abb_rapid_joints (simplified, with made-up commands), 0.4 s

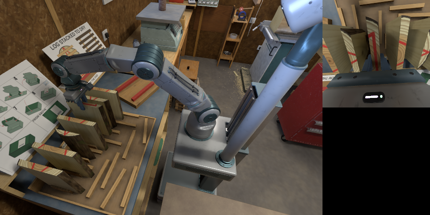R joints -26 39 -26 72 17 74 -1, 650 111 270, -1 1 -100, -1 100 1, 22. Torso joints 599. Base. Camera 160 547 844, 14 -67 -73, -97 -23 2
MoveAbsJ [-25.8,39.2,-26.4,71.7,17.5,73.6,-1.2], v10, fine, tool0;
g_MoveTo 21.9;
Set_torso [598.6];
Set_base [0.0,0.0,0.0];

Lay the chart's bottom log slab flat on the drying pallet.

MoveAbsJ [-28.0,25.9,-27.3,86.0,15.8,72.2,-12.4], v300, fine, tool0;
g_MoveTo 0.0;
Set_base [-0.1,0.0,0.0];
